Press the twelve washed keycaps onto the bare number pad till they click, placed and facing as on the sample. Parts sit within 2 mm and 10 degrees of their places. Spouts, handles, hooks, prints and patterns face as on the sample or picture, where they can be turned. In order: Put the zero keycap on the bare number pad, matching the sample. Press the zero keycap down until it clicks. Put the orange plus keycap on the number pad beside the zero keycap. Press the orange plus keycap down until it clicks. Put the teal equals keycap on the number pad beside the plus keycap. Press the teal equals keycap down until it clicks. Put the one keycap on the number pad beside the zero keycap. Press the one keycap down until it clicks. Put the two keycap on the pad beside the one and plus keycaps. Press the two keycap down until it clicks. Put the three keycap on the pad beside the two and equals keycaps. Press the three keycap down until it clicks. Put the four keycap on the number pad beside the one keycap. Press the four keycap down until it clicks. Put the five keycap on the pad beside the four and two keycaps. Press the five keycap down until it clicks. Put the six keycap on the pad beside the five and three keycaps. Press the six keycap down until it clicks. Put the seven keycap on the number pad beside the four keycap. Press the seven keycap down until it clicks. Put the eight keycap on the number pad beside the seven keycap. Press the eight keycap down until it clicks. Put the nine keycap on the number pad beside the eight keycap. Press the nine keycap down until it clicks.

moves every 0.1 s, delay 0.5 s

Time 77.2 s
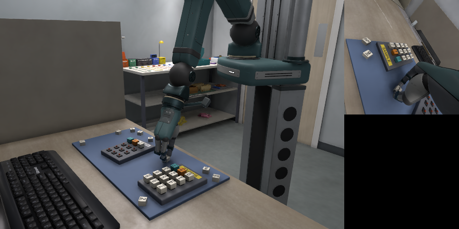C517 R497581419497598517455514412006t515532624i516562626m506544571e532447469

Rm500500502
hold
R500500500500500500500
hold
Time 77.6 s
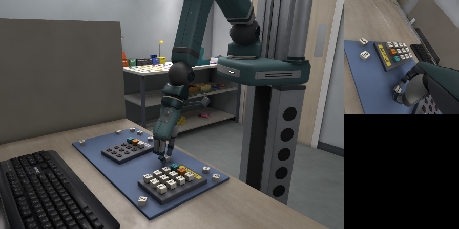C517 R496581419500599516450514415013t515527624i515566626m506543571e532447469

hold
Rt500505500i500493500
R499501499501499500500
R499501499500500500500t500505500i501493500
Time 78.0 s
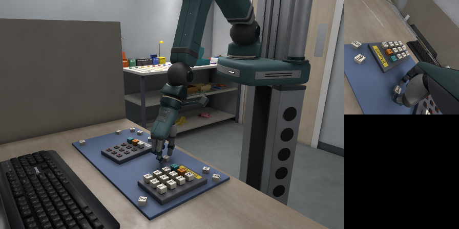C517 R496581419505599513444514419015t515526624i515568626m506543574e531447470

Rt500504500i501493500
R500499501t500504500i501493500
Rt500502499i500496498
R500497500t501506498i501494497m500500498
R500495500m500500497
R500491500t501508498i501493498m500500497
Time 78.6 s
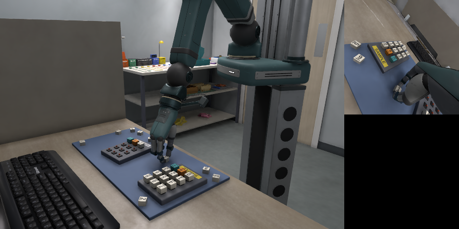C517 R496582419505599513444514419006t515531625i515561626m506543574e531447469

R500487501t500507499i501493499m500500497
R497482502501501499500
R492479503501502499500m500500497
R483485506501504499500
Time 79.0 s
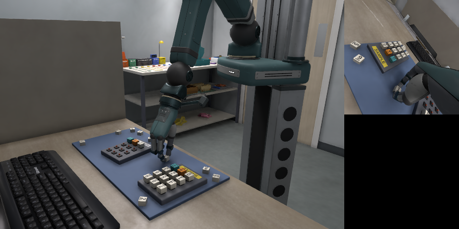C517 R496580419505599513444514419005t515531624i516559625m506544572e532446470

R474493510502505498500t501507498m500500497
R465499513503507498500
R460500515503508497500
R463501515503508498500
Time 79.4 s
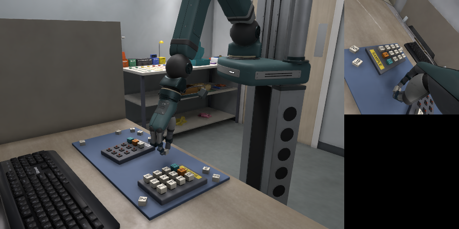C517 R494573420506599514443515419005t515532625i516559626m507544569e533442473

R469502513502506498500
R478504509501504499500
R487505506501503499500
R494504504
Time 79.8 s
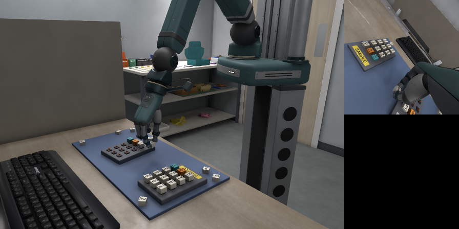C517 R481572424510598517436519426005t515532625i516559626m507544567e528443477

hold
hold
hold
hold
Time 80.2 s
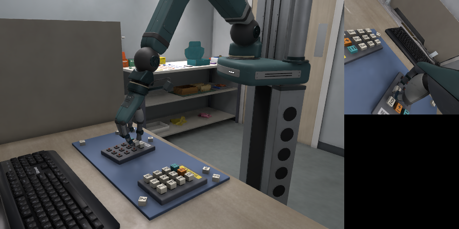C517 R472573428514597518431523431005t515532625i516559626m507544567e523447478

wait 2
R500502500499500501500
R499504500498501502500
R500505501
R500506501
R500506500
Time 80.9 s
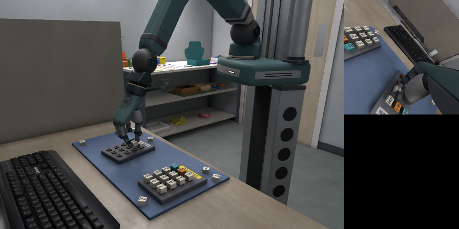C517 R471574429514597518431523431005t515532625i516559626m507544567e522447478

R500505500
hold
hold
R500500500
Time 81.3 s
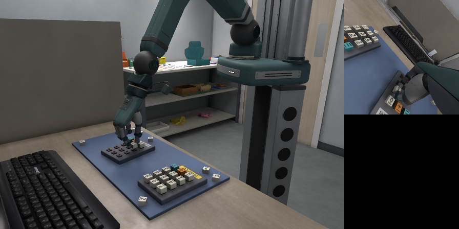C517 R471576429513598516430520432005t515532625i516559626m507544567e522448478

hold
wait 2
Rt502505499i501494498
Rt500502499i500497499
Rt500499500i500501500
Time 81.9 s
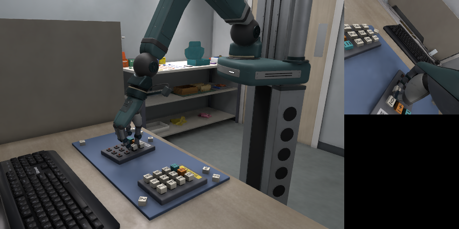C517 R471576429513598516430521432004t515532624i516559626m507544567e521448478

Rt500497500i500503500
Rt500495500i500505500
Rt500493500i499507499m500500502
Rt500493500i499504499m500501504
Rt500492501
Ri500501500m500501503
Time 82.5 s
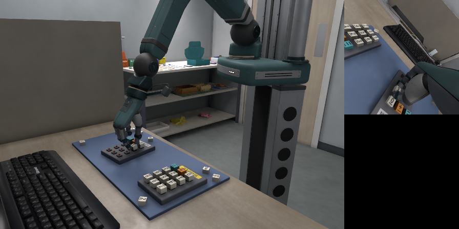C517 R471576429513598516430520432006t515532624i516561626m507544567e521448478

R500499501t500492501
R501498501m499500502
R501495501t500493501
R501492501t500495501i499500500m500500502
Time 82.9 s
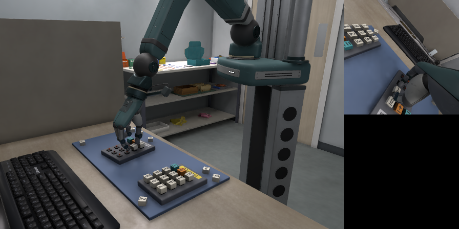C517 R471576429513598516430520432011t515529623i515565625m507544570e521448478

R500493500t500504500
Rt500507500i500499500m500499501
Rm500499501
hold
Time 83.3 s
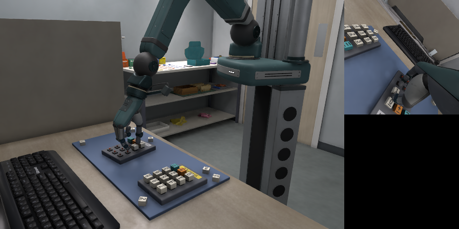C517 R471576429513598516430521432016t515524624i515566625m506545572e522448478

Rm500500501
R497500498498500503500
R495499496494500507500
R494500496492500509500
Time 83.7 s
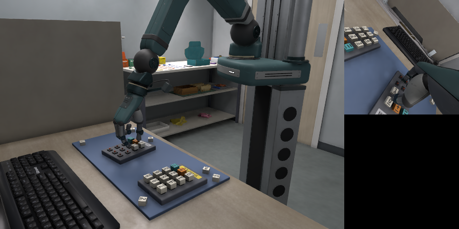C517 R471574429513598516430521432012t515527624i515565625m506544573e522446479

R494501496492500509500
R496504497495500506500
R498508499
R500511500
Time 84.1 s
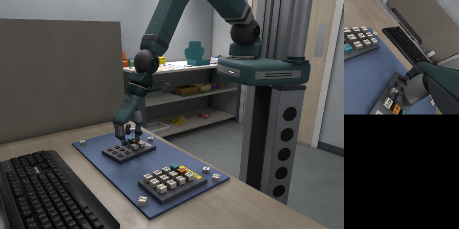C517 R470574428508599512429515431011t515528624i515565625m506544574e522446479

R500515500
R500517501
R501518501t501502500
R501514501t501503500
